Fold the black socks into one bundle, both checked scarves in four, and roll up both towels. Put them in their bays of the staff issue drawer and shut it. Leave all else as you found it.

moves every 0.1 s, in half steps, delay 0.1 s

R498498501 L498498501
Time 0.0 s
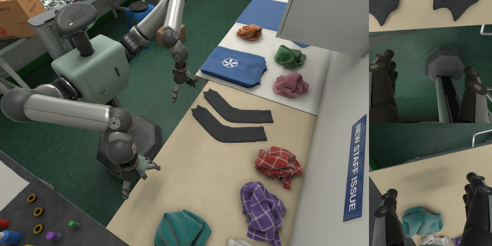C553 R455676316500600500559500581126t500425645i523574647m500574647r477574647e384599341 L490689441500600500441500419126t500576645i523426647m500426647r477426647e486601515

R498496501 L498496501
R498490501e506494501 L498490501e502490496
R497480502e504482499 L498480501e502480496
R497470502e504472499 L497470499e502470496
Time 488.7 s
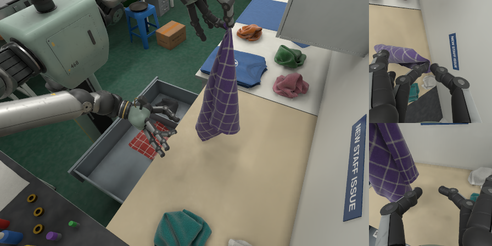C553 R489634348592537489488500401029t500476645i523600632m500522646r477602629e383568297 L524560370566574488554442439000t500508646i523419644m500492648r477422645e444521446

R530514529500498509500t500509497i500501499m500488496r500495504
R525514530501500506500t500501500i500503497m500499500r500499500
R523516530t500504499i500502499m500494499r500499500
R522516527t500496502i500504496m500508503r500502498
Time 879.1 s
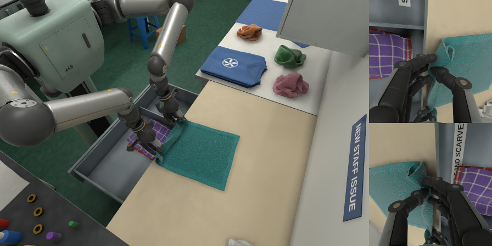C553 R463692356529595488417531546001t500488645i523495644m500507648r477499645e415579311 L483691392523596485585473455001t500509643i523502643m500490647r477501644e493585462

R506494494510498519500t500517491i500497498m500485493r500495497 L507492496510500519500
R506494494511498521500t500518491m500484493r500494497 L508494498511500521500
R506494494511500521500 L508494498511500521500
R506494494510500519500t500519491i500498499m500483493r500494497 L507494496510500519500i500504498
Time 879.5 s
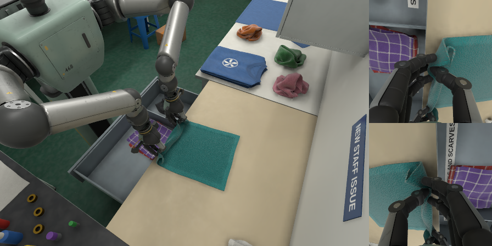C553 R464690355514599496413514547001t500489644i523493643m500507649r477499645e414579310 L485689392507600493588490454001t500508643i523502643m500490648r477501644e493584461

R506494494510500519500t500519490i500497499m500483492r500493496 L509494495510500519500r500506497
R506496494511500521500t500520490m500482492 L510496497510500519500
R508498494510500522500t500520489r500492496e518500520 L510496497511500521500
R508498494510500522500t500521488i500497498m500481491 L510496497511500521500
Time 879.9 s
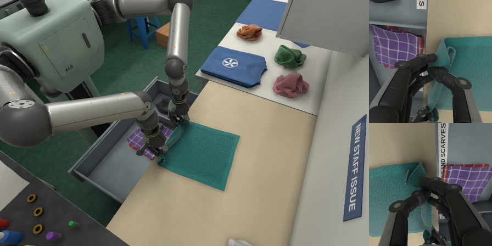C553 R466689354499600505412497547000t500489644i523492642m500507649r477499645e415580311 L487688390492600501588507453001t500508643i523502643m500489648r477501644e492584457

R506496494509500518500t500522488m500480491r500492496 L507496496509500518500
R503496496506500511500 L504496500506500511500
L500498500
R496500500
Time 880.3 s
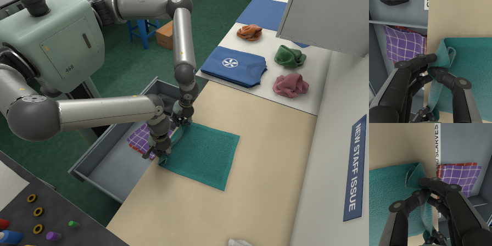C553 R468689353486598511413482546000t500490644i523491642m500508649r477498645e419580315 L489688390479598508586522454001t500508643i523502643m500489648r477500644e491586451

hold
hold
R503500496502500504500 L504500500504500503500
R506502494505500509500 L510500497506500508500
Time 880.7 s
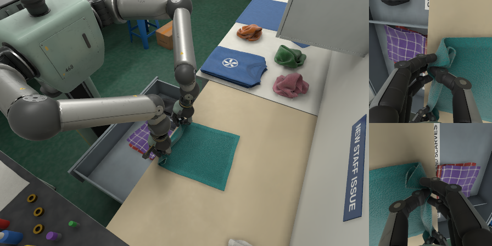C553 R468689353486598511413482546000t500490644i523491641m500508649r477498645e419580315 L488688390479597508586522454001t500508643i523502643m500489648r477500644e491586451

R507502492505500513500 L512500496507500512500
R507502492505500513500 L512502496507500512500
R508502494507500512500 L510502497506500511500m500519492e481502451
R506502494507500512500 L509500495506500511500e479498448
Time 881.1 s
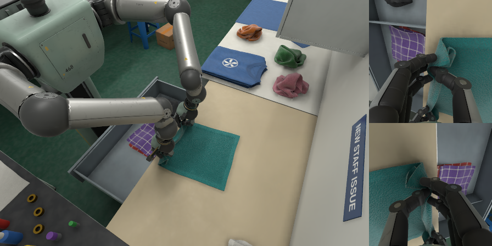C553 R470689352478596515415473545000t500490644i523491641m500508649r477498645e422582319 L491688388471595512583531455001t500508643i523502643m500489648r477500644e489587444

R505502493504500512500r500491495 L510500497508500511500e478506442
R506502494504500512500 L510502497507500510500e473512442
R506504494504500507500 L509502495503500505500
R506502494 L510500497501500502500
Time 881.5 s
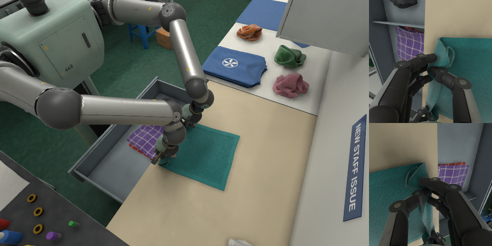C553 R472689351469593520418463543000t500490644i523491641m500508649r477498645e427585326 L493689387463591517580541456000t500507643i523502643m500489648r477500644e485587433

R506502494 L506502499
R506504494498500501500 L506504499500500500500
R504506495 L506506499501500502500
R506506494 L506506499
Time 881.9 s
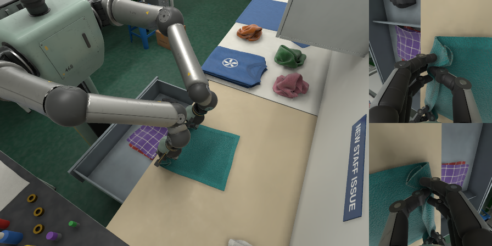C553 R474690350468592521418462542000t500491644i523491641m500508649r477498645e429586329 L495689386462591517579542456000t500507643i523502643m500489648r477500644e483589429

R506506494501500502500 L506506499
R506504494 L506504499
R506506494 L506506499
R503506494497500499500 L506506499
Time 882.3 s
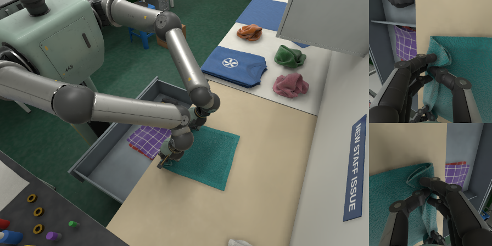C553 R476691349467592522418460542000t500491644i523491641m500508649r477498645e431588333 L497691385461590518579543456000t500507643i523502643m500489648r477500644e481591426

R503508494 L506508499
R504508495499500498500 L506506499499500498500
R504508495498500496500 L506508499
R506508494 L506508499501500497500
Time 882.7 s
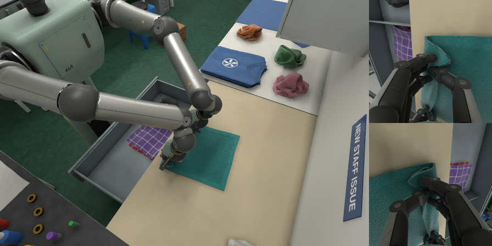C553 R478693348467592521418461542000t500491644i523491641m500508649r477498645e432590335 L499692384461590518579543456000t500507643i523502643m500489648r477500644e479593423

L503506501501500497500
hold
hold
hold
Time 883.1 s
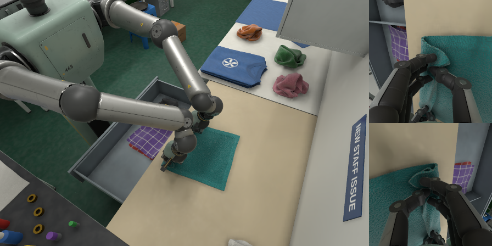C553 R479694347468592521418462542000t500491644i523491641m500508649r477498645e432591336 L500694383462591518580542456000t500507643i523502643m500489648r477500644e478595421

R498502496t500519490i500499500m500481492r500494497 L499500503499500498500t500484491i500503499m500517493r500505497
R502502495496502497500t500512495i500506502m500488494r500500499 L502500504498500496500t500491496i500497501m500511496r500499500
R502502495494502494500t500501499i500516504m500499496r500510501 L504502503496498493500t500502501i500489503m500502498r500491502
R503500496493500488500t500501501i500515505m500499498r500508502 L504500503494498489500t500504502i500489503m500501498r500491502
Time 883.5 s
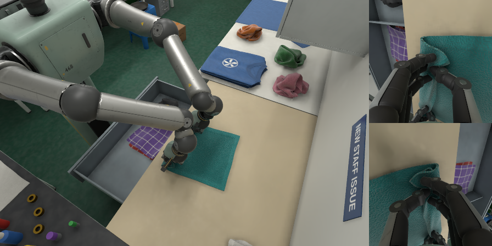C553 R480694347469593520417464543000t500491644i523493642m500509649r477500645e432591336 L501694383464592517580540456001t500508643i523500644m500489648r477498645e478595422

R503498496493500488500t500496501i500518504m500501497r500511501 L503498501493500488500t500508502i500486503m500498498r500488502
R502496499494500489500t500497501i500514503m500498497r500508501 L502496499494500489500t500505502i500491502m500501498r500493501
R502498499494500489500t500493501i500515502m500502498r500511501 L502498499495500491500t500508501i500489501m500497499r500491500
R504498498495500491500t500497500i500510501m500500498r500504500 L502498499495500491500t500503500i500493501m500499500r500498500
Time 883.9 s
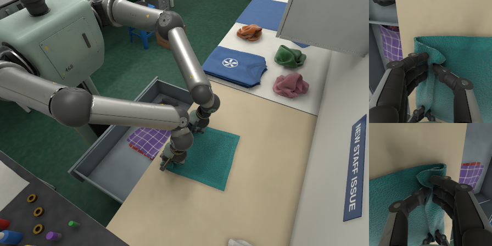C553 R481694346477596516415472544005t500488645i523511647m500511646r477511646e429589330 L502694382471595513583532455008t500514645i523487647m500488646r477487647e483592429

R504498498496500493500t500496500i500510500m500504499r500503500 L504498498496500493500t500504500i500491501m500495501r500497500
R504496498496500493500i500506500 L503496496496500493500t500501499i500495500m500497500r500499500
R502492499495500491500t500495500i500505500m500506501r500504500 L500494500496500493500t500503500i500498500m500496500r500497500
R500488500495502491500t500497500i500498500m500503501r500502500 L498488501495500491500t500502500i500503499m500499500r500499500
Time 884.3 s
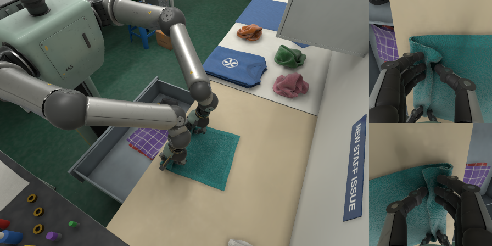C553 R483694345482598512413478545013t500484645i523521647m500515645r477515646e428587327 L504694382476597510585526454016t500517645i523479647m500483647r477484647e484590432

R500484500495502491500t500496500m500503501r500503500 L498484501495500491500t500503500i500502499m500498500r500498500
R500484500495500491500r500502500 L500484500495500491500
R500484500495500491500m500502501r500502500 L500486500495500491500
R498484501495500491500t500498500 L498486501495500491500t500502500i500499500m500498500r500498500
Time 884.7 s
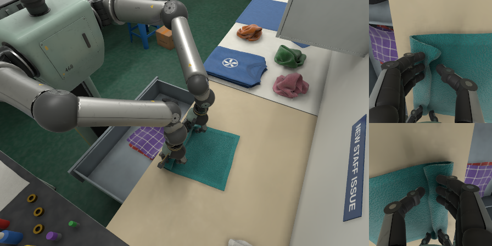C553 R483691345489599509413486547020t500480645i523519647m500518646r477518646e425584323 L504691381483598506586518453021t500520645i523481646m500482647r477482647e487587438

R493488504494500489500t500497500i500502500m500503500r500503500 L492488506494500489500t500502500i500498500m500498500r500498500
R486492508492500486500t500499500i500501500m500501500r500501500 L486490508492500486500
R482492509492500486500t500496500i500504500m500504500r500504500 L482492509492500486500t500503500i500497500m500497500r500497500
R482490509493500488500t500499500i500501500m500501500r500501500 L482492509493500488500t500502500i500499500m500499500r500498500
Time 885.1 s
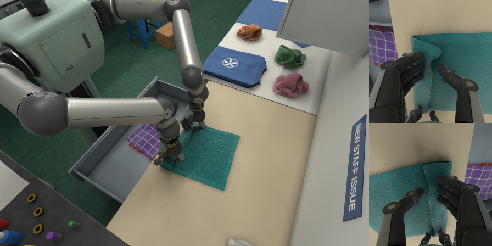C553 R481689346498600504412496547024t500478645i523520647m500520647r477520647e422581319 L503689382492600502588508453024t500522645i523480646m500480647r477480647e489584445

R484492508494500489500t500496500i500504500m500504500r500504500 L484492508494498489500t500504500i500496500m500496500r500496500e508502528
R484494508494500489500t500499500i500501500m500501500r500501500 L484492508495498491500t500502500i500499500m500499500r500499500
R484494508495500491500t500496500i500504500m500504500r500504500 L482494509495500491500t500505500i500496500m500495500r500496500
R484492508495500491500t500496500i500504500m500504500r500504500 L483492507495500491500i500496500
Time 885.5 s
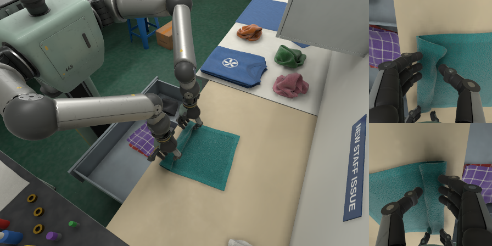C553 R478688347506600500412505547029t500476645i523523647m500523647r477523647e418578315 L500688384499600498588499453030t500525645i523477646m500477647r477477647e491583452

R489494506 L488494504497500495500r500497500
Li500498500
hold
hold
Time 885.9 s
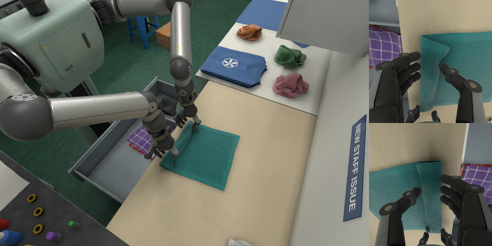C553 R477687348509600498412509547036t500472645i523527647m500526647r477526647e417577313 L498687384503600496588496453037t500528645i523473646m500473647r477474647e491582454

hold
hold
R491502505503500501500i500499500m500499500r500499500 L491502505501500502500t500499500i500501500m500501500
R488506507t500501500 L486506508r500501500
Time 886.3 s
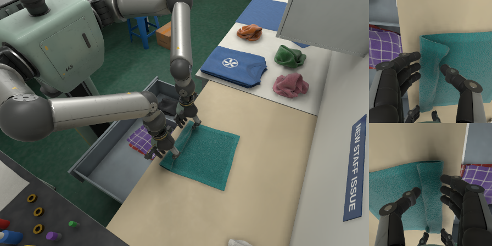C553 R477687348509600498412508547037t500472645i523527647m500527647r477527647e417577313 L498687385502600496588496453037t500528645i523473646m500473647r477474647e491582454

R485508506502500504500 L484506508502500504500t500497499r500502499
R486506508502500504500t500502500i500498500m500499500r500498500 L486506508502500504500t500494498i500502499m500503499r500504499
R486506508502500504500m500499500r500499500 L486506508502500504500t500499500i500499500m500501500r500501500
R488508507503500505500r500499500 L486506508503500505500t500498500i500501500m500502500r500501500
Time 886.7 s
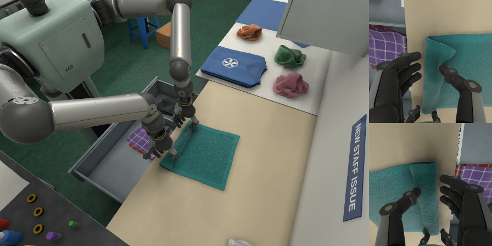C553 R474689350506600500412505547035t500473645i523525647m500526647r477525647e416579312 L495689386500600497588499453032t500525644i523475646m500475646r477476646e491583455

R491510505 L488508504t500501501i500500501m500500501r500499501
R495512503501500502500m500499500r500499500 L493512499501500502500t500499500m500501500r500501500
R496512502501500502500 L495514498501500502500t500501500i500502500r500500501
R496512502502500504500 L495512498r500501500
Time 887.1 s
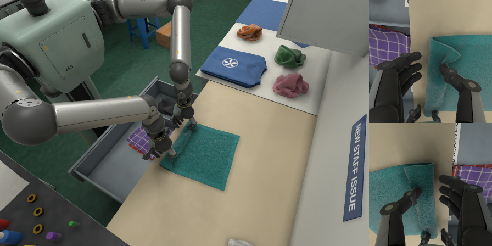C553 R473692350504600502412503547033t500474645i523524647m500525647r477524647e417580313 L493691387497600499588502453032t500525645i523474647m500476647r477476647e491585454

R497510499 L495510498501500502500i500501500
R497508499501500502500 L497508499502500504500
R498506501501500502500 L498506501t500500501
R498506501501500502500 L498506501501502502500t500501501
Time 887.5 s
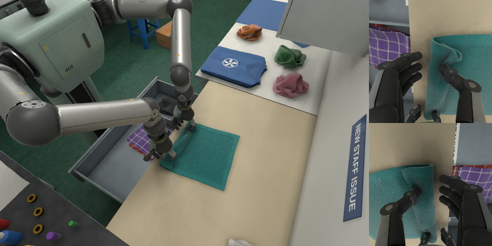C553 R473694350502600503412500547033t500474645i523524647m500524647r477524647e418582313 L493693386495600500588504453031t500525644i523476647m500476647r477476647e491586453

R498504501501500502500 L498508501501500502500
R498504501502500504500 L498508501502500504500
R497506499 L498510501
R499508498501500502500 L498512501502500504500
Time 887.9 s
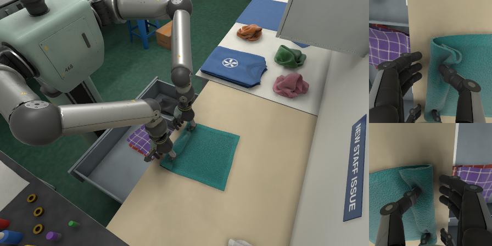C553 R472695351500600504412498547033t500474645i523524647m500524647r477524647e418583314 L493694386494600500588505453030t500524644i523476647m500476647r477476647e491587452

Lt500503501
Rt500501500 Lt500504502
Lt500505502
hold
L496510505t500506502
R495502503 L494510506
R491504505 L492508506t500507502
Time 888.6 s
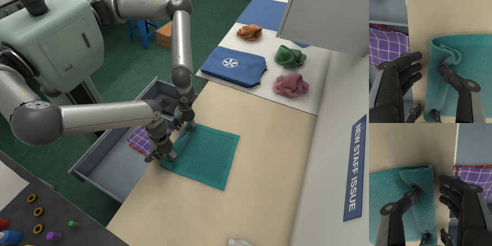C553 R473696350500600504412498547032t500475645i523524647m500524647r477524647e419584314 L493695386494600500588506453030t500524644i523476647m500476647r477476647e491587451

R491504505 L490508507
R489504506 L488508507t500506502
R488504504 L488508507
R488504504 L489508508t500503502
